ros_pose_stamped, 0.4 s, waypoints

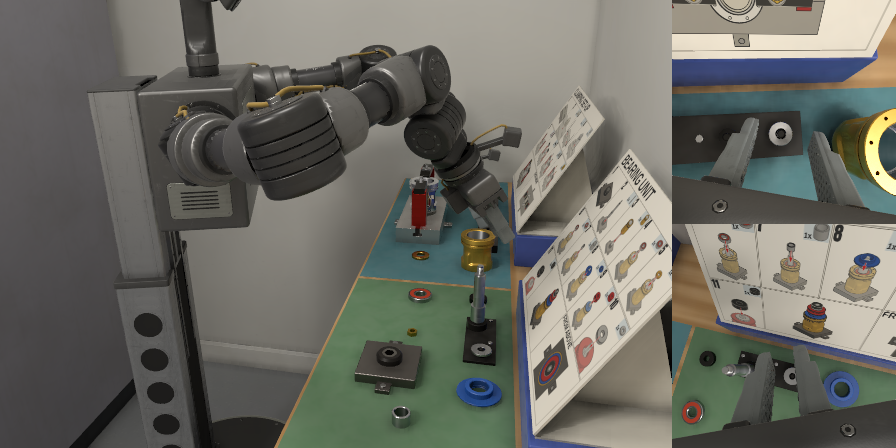R 550 -399 244, 54 8 -84, 14 -99 0, 19. L 668 61 76, 42 -26 -87, -54 -84 0, 45. Base. Camera 262 -1233 608, 3 93 -37, 100 -5 -4
right_pose: {position: {x: 0.5496, y: -0.3992, z: 0.2439}, orientation: {x: -0.957, y: -0.066, z: -0.283, w: 0.020}}
right_gripper: {position: 0.0185}
left_pose: {position: {x: 0.6676, y: 0.0606, z: 0.0761}, orientation: {x: 0.928, y: -0.270, z: 0.245, w: 0.071}}
left_gripper: {position: 0.0451}
base: {forward: 0.0000, left: 0.0000, turn_left: 0.000}

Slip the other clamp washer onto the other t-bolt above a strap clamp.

right_pose: {position: {x: 0.5499, y: -0.3991, z: 0.2437}, orientation: {x: -0.957, y: -0.066, z: -0.283, w: 0.020}}
left_pose: {position: {x: 0.6750, y: 0.0563, z: 0.0424}, orientation: {x: 0.928, y: -0.272, z: 0.243, w: 0.074}}
left_gripper: {position: 0.0381}
